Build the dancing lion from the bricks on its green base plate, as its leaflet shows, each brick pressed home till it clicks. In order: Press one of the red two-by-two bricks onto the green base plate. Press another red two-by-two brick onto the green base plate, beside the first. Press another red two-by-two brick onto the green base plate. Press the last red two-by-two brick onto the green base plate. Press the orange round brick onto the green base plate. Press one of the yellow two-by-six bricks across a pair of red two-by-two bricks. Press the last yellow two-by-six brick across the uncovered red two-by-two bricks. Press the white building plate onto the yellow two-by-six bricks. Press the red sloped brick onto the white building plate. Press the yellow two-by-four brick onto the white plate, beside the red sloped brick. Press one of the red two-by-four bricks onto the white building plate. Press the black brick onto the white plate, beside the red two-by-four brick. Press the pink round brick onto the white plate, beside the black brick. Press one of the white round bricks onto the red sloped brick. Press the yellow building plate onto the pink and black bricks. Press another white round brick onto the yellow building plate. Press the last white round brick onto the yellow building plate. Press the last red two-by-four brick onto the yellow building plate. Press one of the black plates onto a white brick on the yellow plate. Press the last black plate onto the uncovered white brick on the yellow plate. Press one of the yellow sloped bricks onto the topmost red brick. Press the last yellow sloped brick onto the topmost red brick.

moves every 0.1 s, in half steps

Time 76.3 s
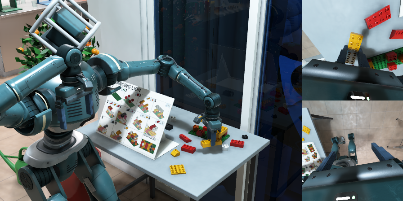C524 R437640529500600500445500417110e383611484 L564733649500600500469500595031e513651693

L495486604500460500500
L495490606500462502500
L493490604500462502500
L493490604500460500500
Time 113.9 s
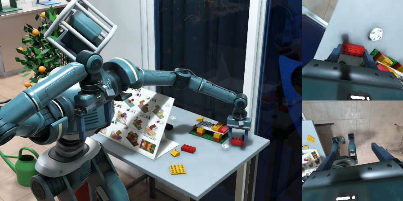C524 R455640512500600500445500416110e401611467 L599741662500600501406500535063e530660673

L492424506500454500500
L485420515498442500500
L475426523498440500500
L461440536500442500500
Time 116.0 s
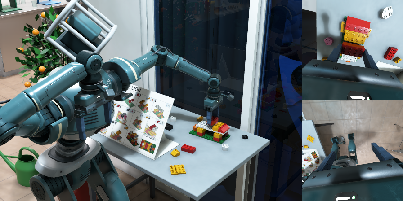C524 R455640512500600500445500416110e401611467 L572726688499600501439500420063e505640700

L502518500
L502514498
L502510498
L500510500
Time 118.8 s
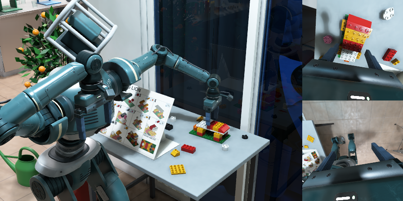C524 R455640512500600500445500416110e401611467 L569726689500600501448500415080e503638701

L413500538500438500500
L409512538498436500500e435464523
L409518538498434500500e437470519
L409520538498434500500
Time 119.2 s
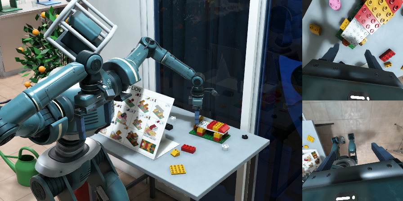C524 R455640512500600500445500416110e401611467 L551727697500600500491500400080e489630706

L409522538500436500500
L409522538500436502500
L409520538500436500500
L411520538500436500500
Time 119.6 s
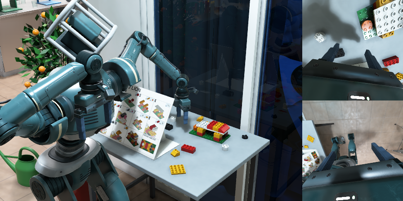C524 R455640512500600500445500416110e401611467 L532731705500600500537500407080e479623707

L417520533500440500500
L427518529500448500500
L443512524500460500500
L459508518498470500500
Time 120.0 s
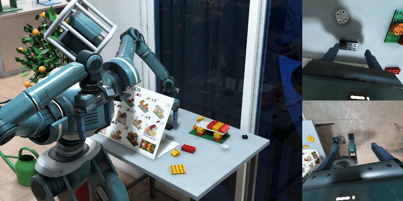C524 R455640512500600500445500416110e401611467 L517734711500600501569500428080e472619707

L476506509
L492502504500496500500
L500500500
hold
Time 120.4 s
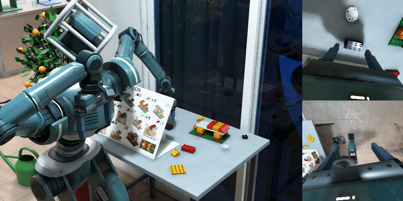C524 R455640512500600500445500416110e401611467 L514735712500600500574500433080e471619707

L502504500
L502524500500500502500
L504544498e526530507
L504546498
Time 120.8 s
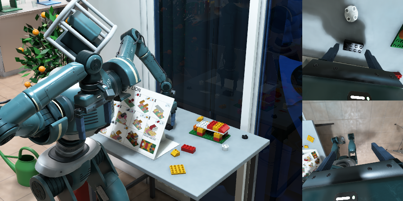C524 R455640512500600500445500416110e401611467 L514740712499600500574501433080e474622708

L502532500
L498516500
L500504500
hold
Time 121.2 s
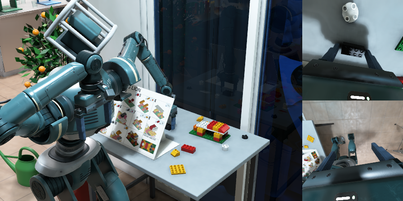C524 R455640512500600500445500416110e401610467 L514744712499600500574500433080e477625708

hold
L500500500500500500460
L500500500500500500460
L500500500500500500460
L500500500500500500460
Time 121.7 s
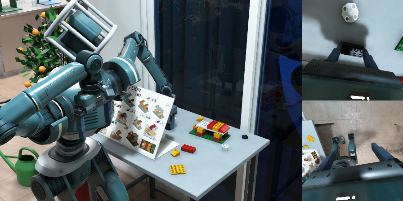C524 R455640512500600500445500416110e401610467 L514744712499600500574500433063e477625708

L500500500500500500490
L500500500500500500490
L500486500500502500490
L500462498500504500500
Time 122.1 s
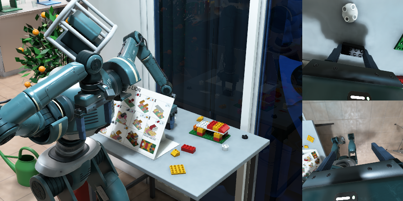C524 R455640512500600500445500416110e401610467 L514742712499600500573500432063e476624708

L516446493500518500500
L541442484500542500500
L567450475500560500500
L579460471500566500500
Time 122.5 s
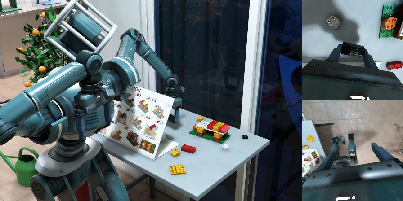C524 R455640512500600500445500416110e401610467 L524731708500600500548500412063e473620707

L585468469500566500500
L585472469500564500500
L585474469500564500500
L585474469500566500500
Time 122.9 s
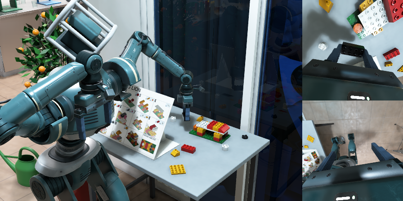C524 R455640512500600500445500416110e401610467 L542725702499600500503500400063e481624707

L585474469500566498500e544536496
L585476469500566498500
L585482471500564500500
L581490471500560500500
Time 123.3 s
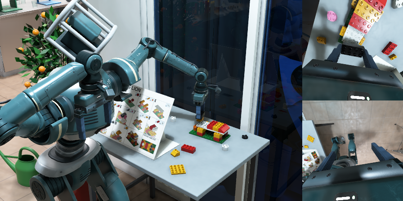C524 R455640512500600500445500416110e401611467 L557721696499600500462500407063e491632706

L563506475500548500500
L535522487500532498500
L514524495502516498500
L502514500
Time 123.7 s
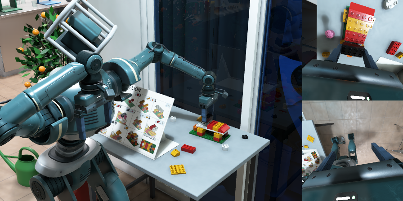C524 R455640512500600500445500416110e401611467 L566724693500600500440500420063e499636703

L500504500
hold
hold
L498502500
L498506500
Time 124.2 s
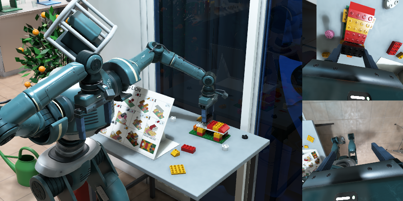C524 R455640512500600500445500416110e401611467 L566725693500600501440500420063e500637703

L498514502
L500520500
L502518500
L502514498
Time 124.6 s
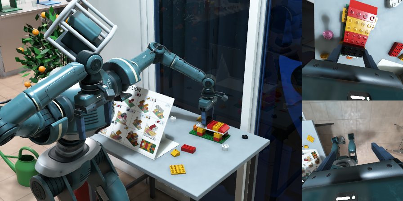C524 R455640512500600500445500416110e401611467 L566728693500600500440500420063e501637702

L500512498
L500512500
L500510500
L502510500
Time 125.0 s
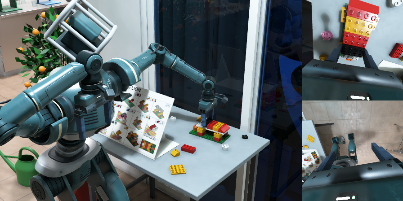C524 R455640512500600500445500416110e401611467 L566731693500600500440500420063e502638702

L500518500
L500526500
L500536500
L500542500
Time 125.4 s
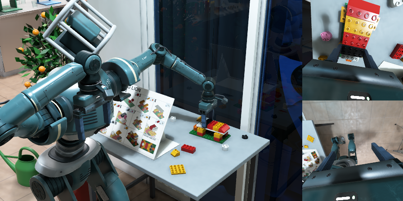C524 R454640512500600500445500416110e401611467 L566732693500600500440500420063e503639701

L500540500
L500536500
L500522500
L500508500
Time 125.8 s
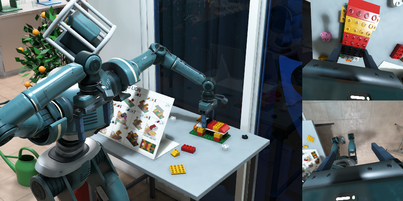C524 R454640512500600500445500416110e401611467 L566732693500600500440500420063e503639701

L500504500
hold
hold
hold
L500502500500500502513
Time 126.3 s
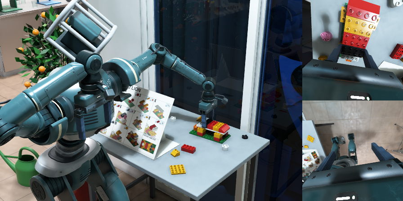C524 R455640512500600500445500416110e401611467 L566732693500600500440500420063e502638701

L500500500
L500498500
hold
L500496500
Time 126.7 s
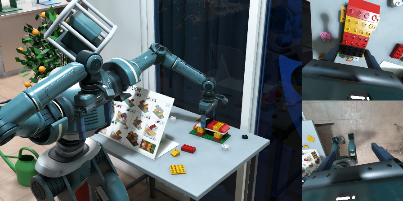C524 R455640512500600500445500416110e401611467 L566732693499600500440500420076e503638701

L500494500
L500478500
L504462506500498500500
L523456529500488500500
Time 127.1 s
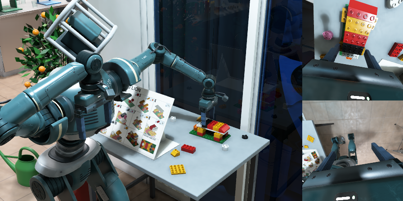C524 R455640512500600500445500416110e401611467 L567727693499600500440500420076e501637702

L546464552500480500500
L561488568500476500500
L563514571500476500500
L548540556500478500500
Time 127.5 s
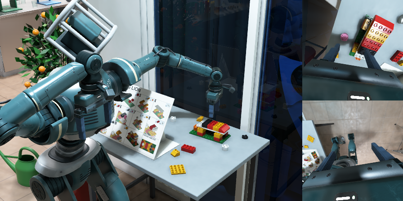C524 R455640512500600500445500416110e401611467 L578724706499600500454500411076e508642698

L532554537500480500500
L517554519502484498500
L508542508502490498500
L502524502
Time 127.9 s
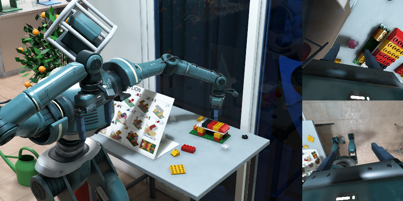C524 R455640512500600500445500416110e401611467 L582734711500600500464500407076e516650692

L500508502500498500500
hold
L500500500
L500500500500500500472
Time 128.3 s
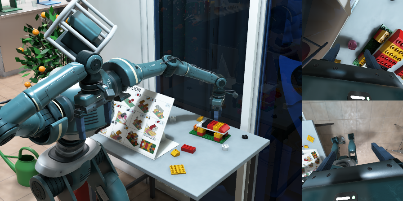C524 R455640512500600500445500416110e401611467 L582735711500600500465500406076e516650691

L500500500
hold
hold
hold
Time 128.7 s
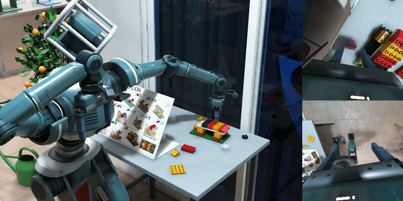C524 R455640512500600500445500416110e401611467 L582735711500600500465500406048e516650691

hold
L500504500
L500526502
L500550504
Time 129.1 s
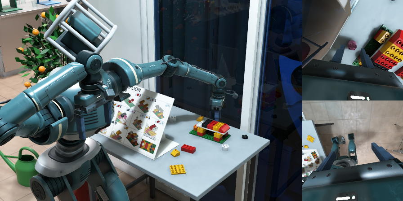C524 R455640512500600500445500416110e401611467 L582737711500600500465500406048e517651691

L500550502502500500500
L498534500
L498516500
L500506500
